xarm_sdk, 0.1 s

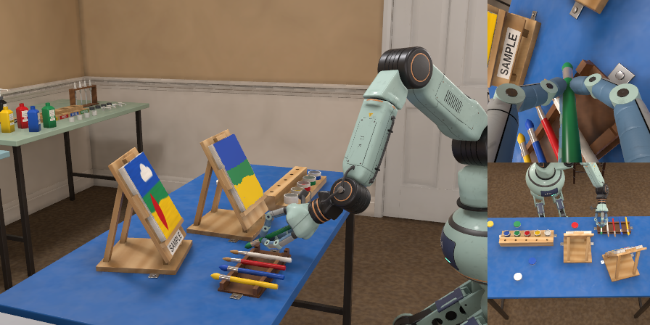R 542 271 53, 81 -24 -54, -52 14 -84, 6, tips 0 -11 145, 10 5 145, -10 4 145. Base. Camera 427 1634 608, 12 -96 -25, -99 -12 -1
arm.set_servo_cartesian([541.6, 270.7, 53.5, -122.9, -0.5, -106.1])
arm.set_gripper_position(34)
arm.move_thumb(0.0, -11.0, 144.7)
arm.move_index(10.0, 4.6, 144.5)
arm.move_middle(-9.6, 4.3, 144.7)
base.move(0.0, 0.0, 0.0)

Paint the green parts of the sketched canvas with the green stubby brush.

arm.set_servo_cartesian([543.0, 270.6, 50.2, -122.9, -0.4, -106.0])
arm.set_gripper_position(67)
arm.move_thumb(1.0, 10.0, 131.7)
arm.move_index(-12.9, -12.4, 124.5)
arm.move_middle(9.4, -8.8, 130.6)
base.move(0.2, 0.1, 0.0)
